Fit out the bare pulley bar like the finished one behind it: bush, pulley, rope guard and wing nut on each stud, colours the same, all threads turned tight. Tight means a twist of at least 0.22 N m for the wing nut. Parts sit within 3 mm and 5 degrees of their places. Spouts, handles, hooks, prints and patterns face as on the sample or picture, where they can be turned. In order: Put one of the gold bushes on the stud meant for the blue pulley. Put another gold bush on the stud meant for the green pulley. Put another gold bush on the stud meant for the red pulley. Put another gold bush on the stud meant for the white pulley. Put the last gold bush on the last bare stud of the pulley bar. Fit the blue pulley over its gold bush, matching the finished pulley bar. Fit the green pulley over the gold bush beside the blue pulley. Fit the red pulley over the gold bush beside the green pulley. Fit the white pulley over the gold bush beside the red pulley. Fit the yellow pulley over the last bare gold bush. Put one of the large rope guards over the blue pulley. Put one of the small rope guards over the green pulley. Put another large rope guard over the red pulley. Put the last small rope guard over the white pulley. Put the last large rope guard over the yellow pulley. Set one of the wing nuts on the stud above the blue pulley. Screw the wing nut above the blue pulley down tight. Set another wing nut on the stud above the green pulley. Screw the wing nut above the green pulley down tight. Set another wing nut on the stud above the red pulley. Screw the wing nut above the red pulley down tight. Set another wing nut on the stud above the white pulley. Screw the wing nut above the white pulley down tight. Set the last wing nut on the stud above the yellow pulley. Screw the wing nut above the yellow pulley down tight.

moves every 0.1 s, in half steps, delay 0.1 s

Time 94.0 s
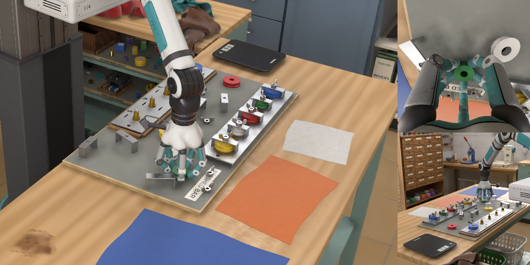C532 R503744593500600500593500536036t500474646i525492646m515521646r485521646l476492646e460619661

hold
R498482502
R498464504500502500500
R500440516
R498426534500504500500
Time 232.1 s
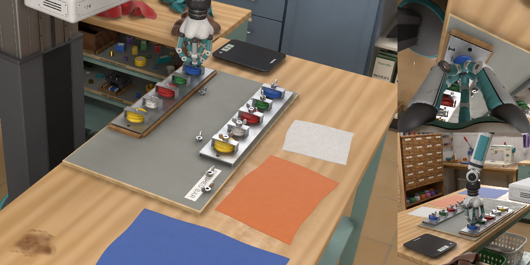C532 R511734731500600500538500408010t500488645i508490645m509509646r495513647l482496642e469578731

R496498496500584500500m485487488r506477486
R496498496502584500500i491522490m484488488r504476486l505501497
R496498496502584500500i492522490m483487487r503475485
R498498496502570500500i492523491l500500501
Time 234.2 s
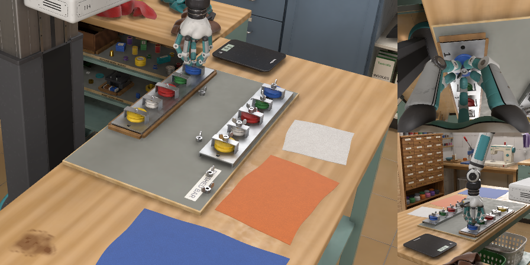C532 R510734731500600500508500400037t500474646i522489646m517521646r484521646l466490645e469578731

Rr498503500l500498501
Rm500501500l505500500
Rl505501500
Rl504501500
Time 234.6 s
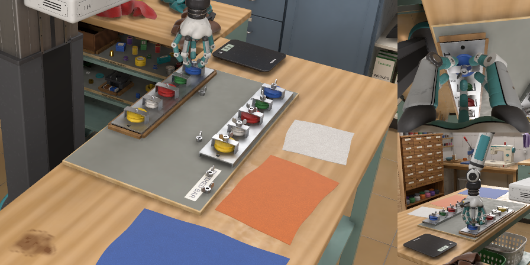C532 R510734731500600500508500400047t500469647i530490647m519526646r482526647l461487647e469578731

Rl504501500
Rl503501500
Rl503501500
R498496498t500502500i498501500m499499500r501498500
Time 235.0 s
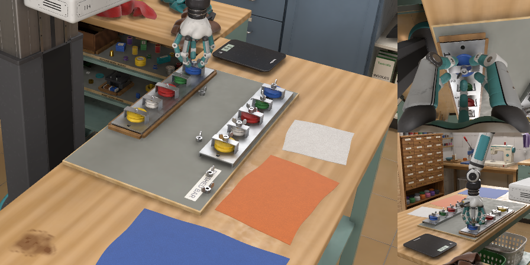C532 R510734731501600500508500400047t500468647i530490647m519526646r481526647l465489647e469578731

R498482498t500504500i497501500m498497500r502497500l504501500
R497468492500498500500l505502500
R497462468500488500500i498501500
R496464440500478500500l505502500
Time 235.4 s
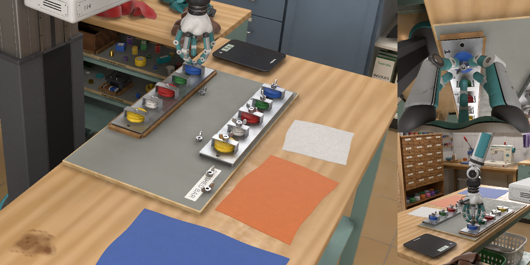C532 R510728728501600500512500401041t500472647i527491647m517523646r483523647l470490647e464574730

R497476416500470500500t500502499i497501499m499498499r502498499l502501499
R498490402500464500500t500499500i499500500m500499500r501500500l503501500
R497498396500464500500t500499500
R497500396500464500500
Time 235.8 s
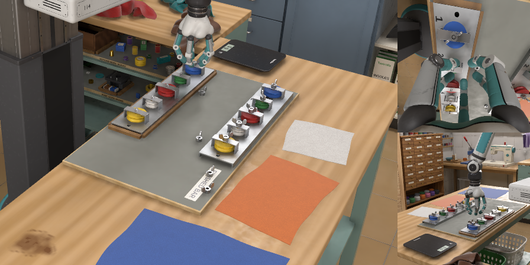C532 R510725709501600501535500406039t500472646i526491646m517522646r484522646l473491646e462574720

R497500398498462500500r499500500
R497498398498462500500
R497498396498462500500
R497498396498464500500
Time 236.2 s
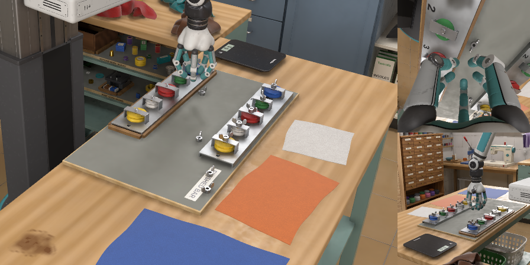C532 R510726686500600501560501420040t500472646i526491646m517522646r484522646l474492647e462576709

R497498396498464498500
R497500398500462500500
R497500398500462500500
R497500398498464500500
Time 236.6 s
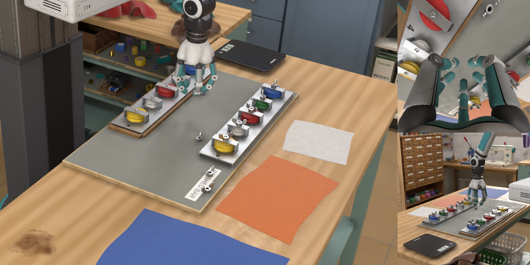C532 R510726664500600501579501439040t500472646i526491646m517522646r483522646l474492647e461580698

R497502398498464500500
R497510400498464500500
R497528414498466500500
R497540434498470500500
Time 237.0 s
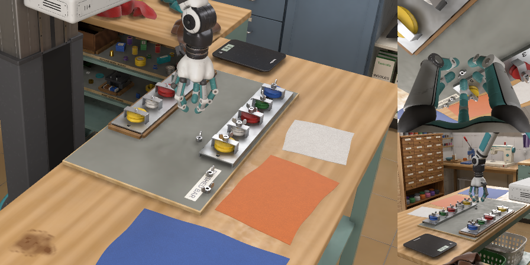C532 R510729643500600501592500461040t500472646i526491646m517522646r483522646l474492647e462587687

R498542464500478498500
R499532488500488498500
R498516500498494500500
R498504500
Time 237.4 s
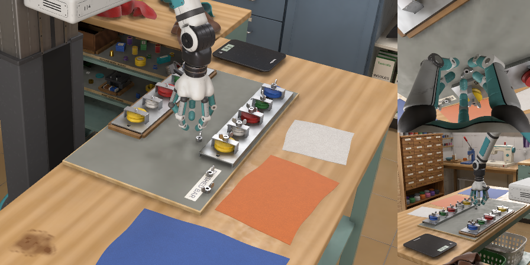C532 R510736639500600501596500472040t500472646i526491646m517522646r483522646l474492647e465593682

hold
hold
R511500491t500502500i498501500m499499500r501499500l502501500
R520506484t500505500i496502500m497497500r503497500l505501500
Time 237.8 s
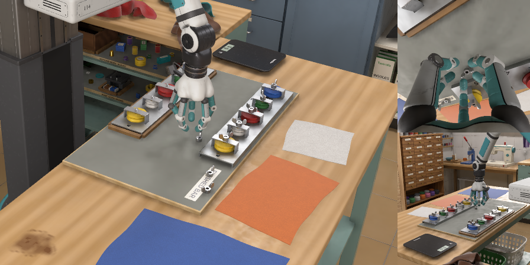C532 R511736638500600500596500472040t500472646i526491647m517522646r483522646l474492647e465594682

R520522484i496502500
R513536491500498500500t500505500i496501500m497497500r503496500l504501500
R506538495t500502499i497501499m498498499r501498499l503501499
R500530500t500505498i492502497m495494497r504494497l508503497
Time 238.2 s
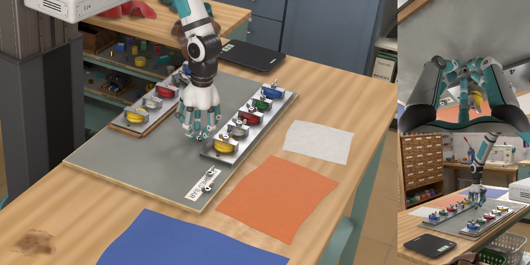C532 R514743635499600501596501473030t500478646i521493646m514519646r487519646l479493647e469600679

R498514500t500499500i499500500m501500500r499500500l501500500
Rt500503499i496501498m498496498r503496498l504502498
R498498500t500505498i493502496m496494497r505493497l507503496
Rr505493496l507503496
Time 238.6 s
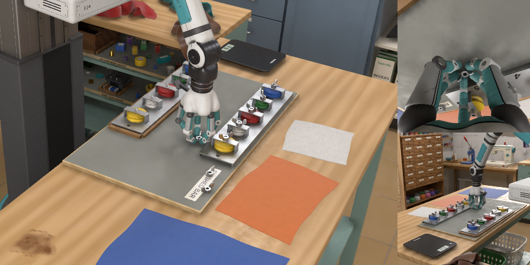C532 R514745635500600500596500473022t500481645i516494644m511515644r489515644l484495644e469601679

Rt500506497i491503495m494493495r506492495l509503495
Rt500505498m494493496l507503496
Ri493504496m494493495r506493495l507503496
Ri494504497m494493496r506493496
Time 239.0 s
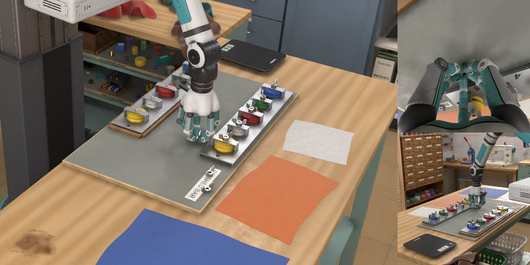C532 R514745635500600500596500473015t500487642i512494642m510513643r490513643l488495642e469602679

hold
hold
hold
R498484500l506504497
